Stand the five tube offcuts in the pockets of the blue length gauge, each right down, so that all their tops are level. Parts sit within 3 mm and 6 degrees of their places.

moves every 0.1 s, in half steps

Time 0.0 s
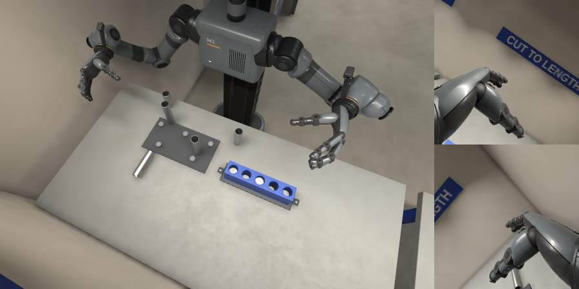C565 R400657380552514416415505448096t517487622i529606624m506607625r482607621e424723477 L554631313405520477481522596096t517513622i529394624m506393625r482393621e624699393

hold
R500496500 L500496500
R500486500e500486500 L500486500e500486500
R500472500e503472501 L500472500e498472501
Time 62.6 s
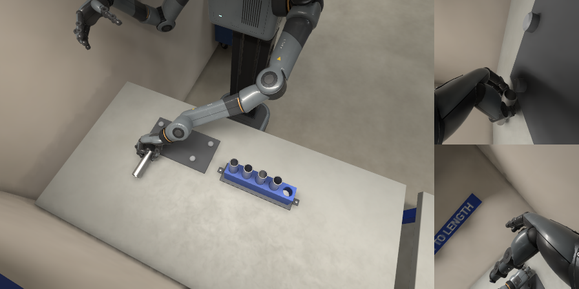C565 R411621403552514416415505448096t517487622i529606623m506607625r482607621e436686500 L427721339465576445590511457026t517476624i525434625m506433625r487460566e545656378

Li499510497m500509497r500500497
Lt502480495r500500497
Lr500500497
Lr500500497
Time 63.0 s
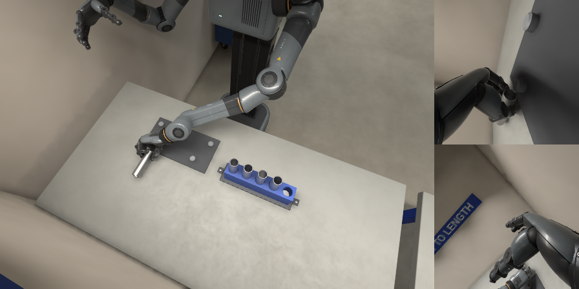C565 R411621403552514416415505448096t517487622i529606623m506607625r482607621e436686500 L427721339465576445590511457025t517475624i525434625m506433625r487460561e545656378

hold
L499498503502498499500r500499497
L494490510509488496500
L488482517518480491500
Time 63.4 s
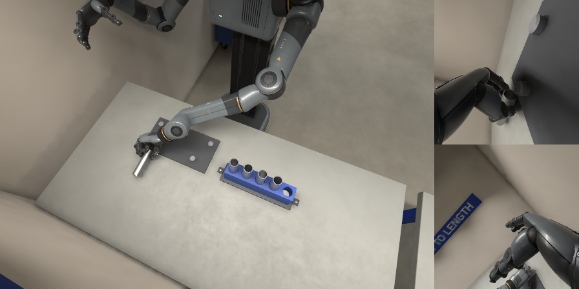C565 R411621403552514416415505448096t517487622i529606623m506607625r482607621e436686500 L426720340470579447592511463025t517475624i525434625m506433625r487459558e545657378

L485480519522476491500r500499498
L484478517523474493500
L484478517525472492500
L486478511525472492500
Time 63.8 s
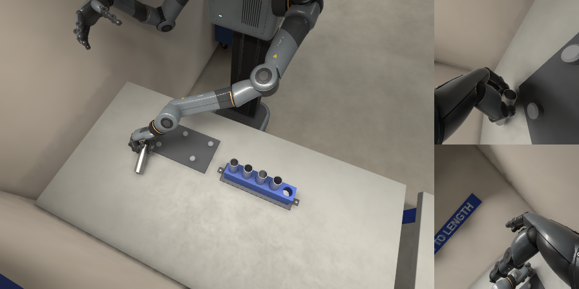C565 R411621403552514416415505448096t517487622i529606623m506607625r482607621e436686500 L423716344484589458598510484025t517475624i525434625m506433625r487458556e540655380

L485478510525472497500
L486480507525472497500
L486480503526472498500
L487480500527472500500
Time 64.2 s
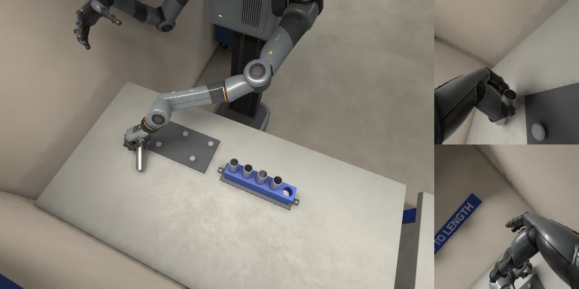C565 R411621403552514416415505448096t517487622i529606623m506607625r482607621e436686500 L420712346493596473599509507025t517475624i525434625m506433625r487458556e534652383

L490482498525472501500
L493484495523472502500
L494484492524472504500
L495484489525472506500
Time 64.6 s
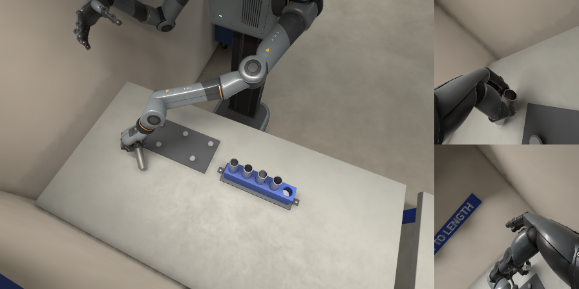C565 R411621403552514416415505448096t517487622i529606623m506607625r482607621e436686500 L419708345494599490595508530025t517475624i525434625m506433625r487458556e529651385

L495486489526472507500
L497488486524472508500
L501488484522472509500
L503488483522472509500
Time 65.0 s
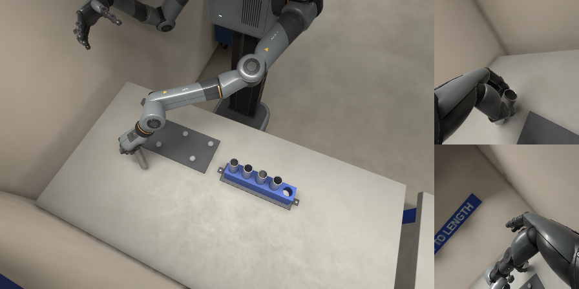C565 R411621403552514416415505448096t517487622i529606623m506607625r482607621e436686500 L418706343488599506586507550025t516475624i525434625m506433625r487458556e528650386

L506490479523470511500e507498492
L506492479522470514500
L507492479522472514500
L512494479520472515500
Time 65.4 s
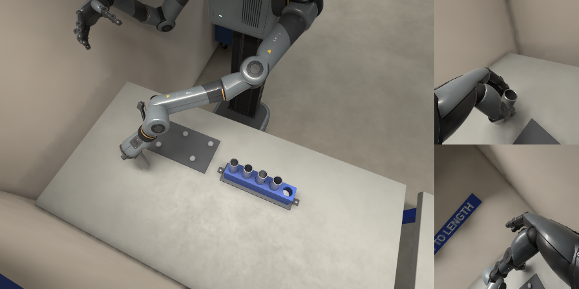C565 R411621403552514416415505448096t517487622i529606623m506607625r482607621e436686500 L419704339476595518572505569025t516475624i525435625m506433625r487458556e530651385

L514494478519472517500
L515496480519472517500
L517498480518472518500
L518500482516472519500
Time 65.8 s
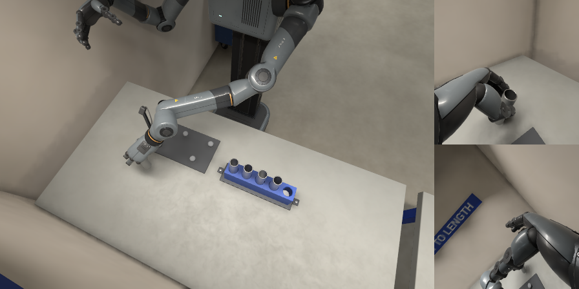C565 R411621403552514416415505448096t517487622i529606623m506607625r482607621e436686500 L421702335459588523556504583025t516475624i525435625m506433625r487458556e536656383

L519500484517472521500
L522502485515470522500
L523504489513470523500
L522506491512472521500
